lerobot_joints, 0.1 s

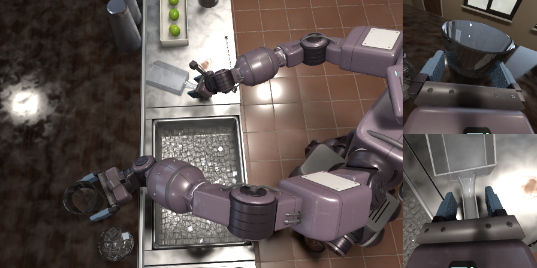R joints 86 5 -66 55 -147 59 55, 758 202 880, 62 23 -75, 35 -94 0, 58. L joints -36 134 11 82 -149 65 130, 632 758 1158, 35 94 -3, 94 -35 0, 94. Torso joints 187. Camera 306 654 2058, 24 -25 -94, -74 -67 -1
{"right_j1.pos": 86.5, "right_j2.pos": 4.8, "right_j3.pos": -65.6, "right_j4.pos": 54.9, "right_j5.pos": -147.2, "right_j6.pos": 58.9, "right_j7.pos": 54.8, "right_grip.pos": 62, "left_j1.pos": -36.3, "left_j2.pos": 134.2, "left_j3.pos": 11.4, "left_j4.pos": 82.5, "left_j5.pos": -149.3, "left_j6.pos": 64.9, "left_j7.pos": 130.2, "left_grip.pos": 100, "t1.pos": 187.3}

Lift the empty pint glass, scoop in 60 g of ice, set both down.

{"right_j1.pos": 86.5, "right_j2.pos": 4.6, "right_j3.pos": -65.6, "right_j4.pos": 54.6, "right_j5.pos": -147.2, "right_j6.pos": 58.9, "right_j7.pos": 54.8, "right_grip.pos": 24, "left_j1.pos": -36.5, "left_j2.pos": 134.2, "left_j3.pos": 11.4, "left_j4.pos": 82.3, "left_j5.pos": -149.3, "left_j6.pos": 64.8, "left_j7.pos": 130.2, "left_grip.pos": 58, "t1.pos": 187.3}
